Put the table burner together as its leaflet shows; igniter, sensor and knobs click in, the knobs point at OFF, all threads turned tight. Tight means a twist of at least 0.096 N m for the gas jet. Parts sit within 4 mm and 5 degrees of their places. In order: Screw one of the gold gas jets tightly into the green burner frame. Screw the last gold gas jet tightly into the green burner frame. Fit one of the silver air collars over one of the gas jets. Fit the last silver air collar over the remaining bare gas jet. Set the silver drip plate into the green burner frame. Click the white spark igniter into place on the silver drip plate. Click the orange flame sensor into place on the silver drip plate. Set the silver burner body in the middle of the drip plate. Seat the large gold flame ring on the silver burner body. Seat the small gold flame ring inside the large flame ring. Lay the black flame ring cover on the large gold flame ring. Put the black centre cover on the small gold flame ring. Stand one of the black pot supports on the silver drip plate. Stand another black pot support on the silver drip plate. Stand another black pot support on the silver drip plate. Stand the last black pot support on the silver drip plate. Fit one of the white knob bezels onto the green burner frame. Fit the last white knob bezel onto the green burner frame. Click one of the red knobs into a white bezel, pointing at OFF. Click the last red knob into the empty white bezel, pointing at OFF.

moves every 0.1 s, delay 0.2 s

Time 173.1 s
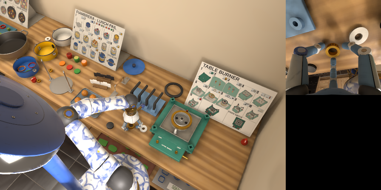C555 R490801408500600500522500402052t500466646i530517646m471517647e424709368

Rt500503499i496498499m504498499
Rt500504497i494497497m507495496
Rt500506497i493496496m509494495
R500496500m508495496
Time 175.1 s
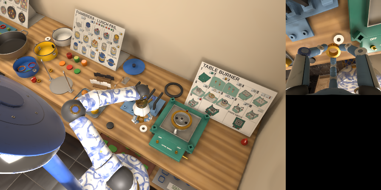C555 R507780408500600500522500402035t500475646i522512645m478513646e435698371

R557484499e545496519
R557485499e547498517
R558488499e548501515
R557492498e549504513
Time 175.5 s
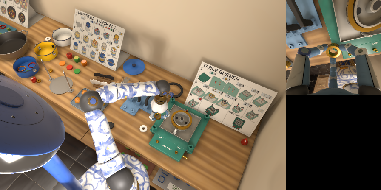C555 R530772407499600499522499402035t500475646i522512645m478513646e454695380

R553500498e546507511
R547507499501500499500e541510509
R530514500
R513517500
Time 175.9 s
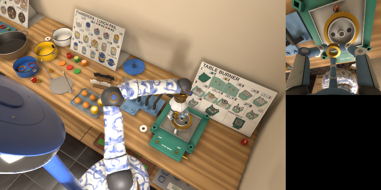C555 R553769406499600499522499402035t500475646i522512645m478513646e474697385

R503513501
R500507500
R500503500
R499501500
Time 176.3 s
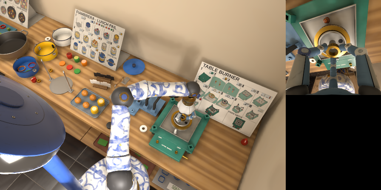C555 R561775406499600499522499402035t500475646i522512645m478513646e482700388

hold
R500500500
hold
Ri491494496m511492495
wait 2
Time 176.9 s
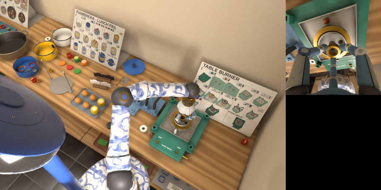C555 R561776406500600500522500402035t500475646i522512645m478513646e482701388

R500502501
R499505503501500500500
R499510503
R500512501
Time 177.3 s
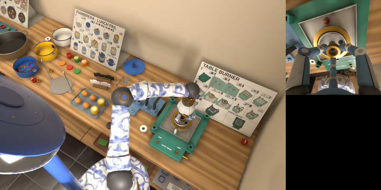C555 R561776406500600500522500402035t500474646i522512645m477512646e482701388

R501512500
R500509500
R499505500
hold
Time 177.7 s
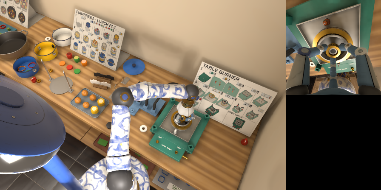C555 R561781406500600500522500402035t500474646i522512645m477512646e482703389

hold
R501493500
R501486499
R500482499t500509496i492493496e498495498
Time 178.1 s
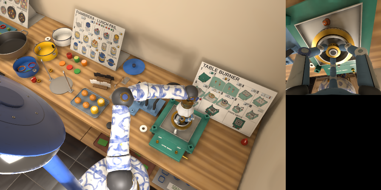C555 R561782406500600500522500402035t500474646i521512645m477512646e482703389

R499482500
R500488500
hold
hold
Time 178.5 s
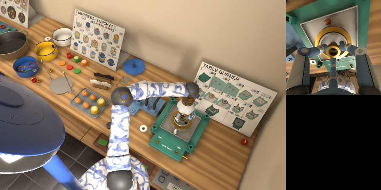C555 R561775407500600500522500402035t500474646i522512645m477512646e481701388

hold
R500504500
R500509499
R501512499499500500500
R500512499
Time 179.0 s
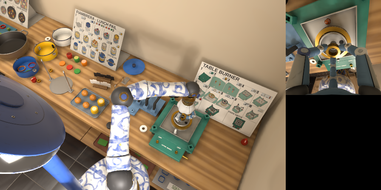C555 R561775406500600500522500402035t500474646i522512645m478512646e482701388

R500510500
R500508499
hold
R500501500
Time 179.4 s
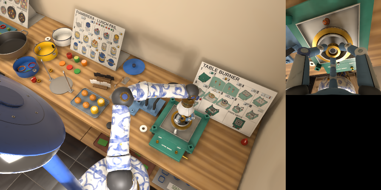C555 R561780406500600499522499402035t500474646i522512645m478512646e482703389

hold
hold
R500492500
R500485500
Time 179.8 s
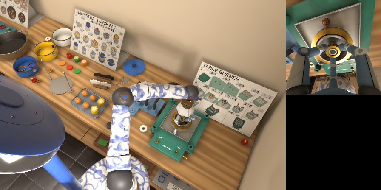C555 R561781406500600499522500402035t500474646i522511645m478512646e482703389

R500481499
R500483499
R500489500
Ri492495497m510493496
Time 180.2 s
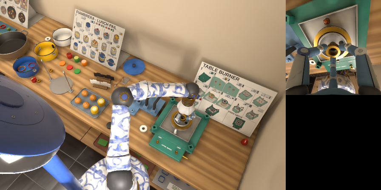C555 R561775406500600500522500402035t500474646i522511645m478512646e482701388

hold
hold
R500504500e498505503
R499508500
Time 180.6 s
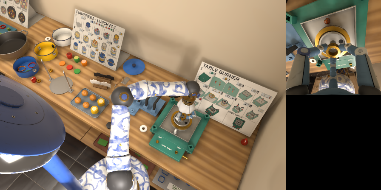C555 R561774406500600500522500402035t500474646i522512645m478512646e482699387

R499512500
R500512500501500500500
R500511500
R500509500
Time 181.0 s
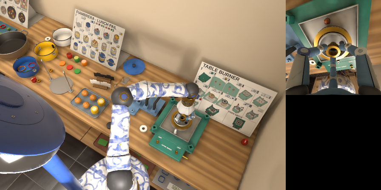C555 R561778406500600500522500402035t500474646i522512645m478512646e481701389

hold
hold
hold
R500492500
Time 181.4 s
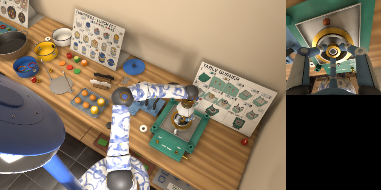C555 R561781406500600500522500402035t500474646i522512645m478512646e482703389

R500485500
R500482499
R500483499
R500489500
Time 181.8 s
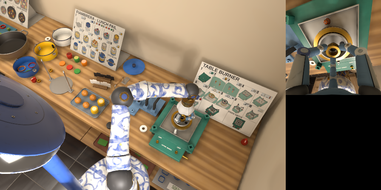C555 R561777406500600500522500402035t500474646i522512645m478512646e482701388

hold
hold
hold
R500504500
R500508500
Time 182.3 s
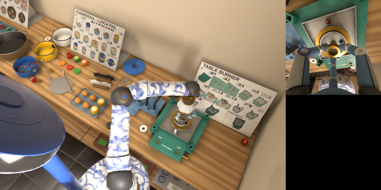C555 R561773406500600500522500402035t500474646i522512645m478512646e481699387

R500512500e499508504
R500513500
R500512500
R500509500500500499500
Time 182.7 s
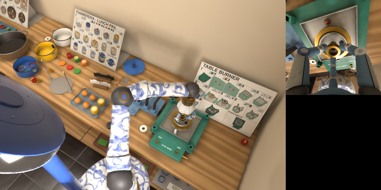C555 R561776406500600500522500402035t500474646i522512645m478512646e482701388

R500505500
R500502500
hold
hold
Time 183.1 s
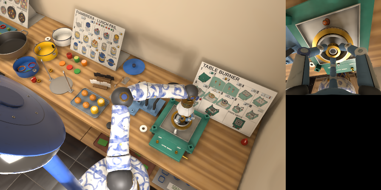C555 R561780406501600500522500402035t500474646i522512645m478512646e481703389

hold
R500499500
Rt499508498i495495498m508495497
Rt500503499i498498499m503498499
R500498500t500499500i501500500m499500500
Rt500499500i501501500m499500500
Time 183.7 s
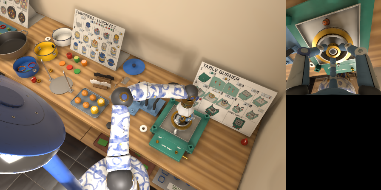C555 R561780406501600500522500402035t500474646i522512646m478512646e481703389

Rt500498500i501501500m498501500
Ri501501500
Rt500498500i502502500m498502500
Ri503502500m498502500
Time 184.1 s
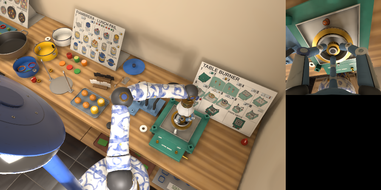C555 R561780406501600500522500402040t500471646i524513646m476513646e481703389

Rt500498500
Ri502501501
Ri501501501
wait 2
R500493500t500500501
R500486499
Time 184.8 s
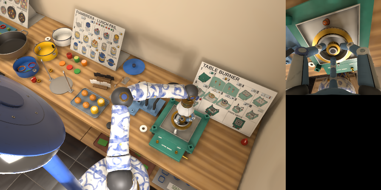C555 R561780406501600500522500402046t500469646i527515647m474515646e481703389

R500483499
R500485500
R500491500
R500496500
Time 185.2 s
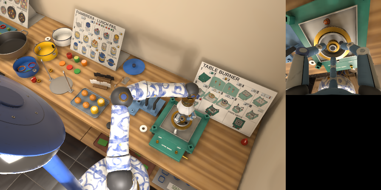C555 R561776406501600500522500402046t500469647i527515647m474515646e481700388

hold
hold
Rm499501501
Rt500493502i506504502m493504503
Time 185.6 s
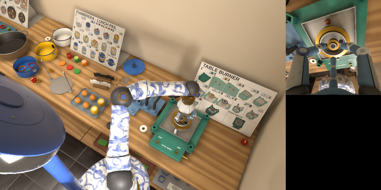C555 R561773406501600500522500402046t500469647i527515647m474515646e481699387

Rt500476504i520512504m479512504
Rt500460502i534520502m466520502
Rt500460498i536521498m463522498
Ri526515496
Rt500485496i514508496m487508496
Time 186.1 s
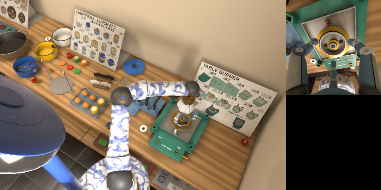C555 R561773406501600500522500402104t500439651i551530651m449529651e481699387

hold
hold
Rt500499500
R500499500t500503500i499499500m501499500
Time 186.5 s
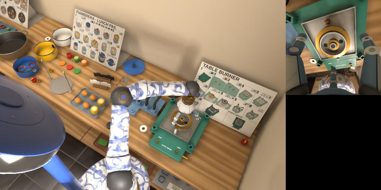C555 R561773406501600500522500402142t500418647i570541647m430541647e481699387

R500495504500501500500
R499490508500502500500t500503500i498499500m502499500
R499491511500502500500t500502501i497499501m502499501
R499494512500502501500t500505502i492496503m507496503
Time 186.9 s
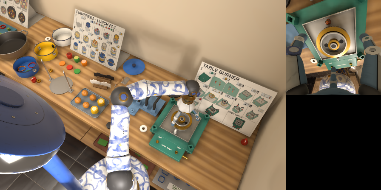C555 R561772407501600500521500402142t500420647i570540647m431540647e481699387

R499498512500503501500t500504500i496498500m503498500
R499499512500503500500
R498500512500502500500t500502499i500500498m500500498
R498500513500502500500t500502500i498499499m501499499e501508504
